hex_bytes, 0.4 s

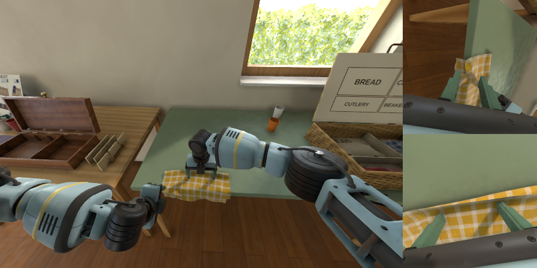R 0 527 351, 0 100 0, 100 0 -5, 100. L -149 487 247, 7 73 68, 13 -69 72, 35. Base. Head 3 39. Camera 540, 0 63 78, 100 0 0

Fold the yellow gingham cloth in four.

80080080080080080017385389571195C7E1A8BAD6800800800800800
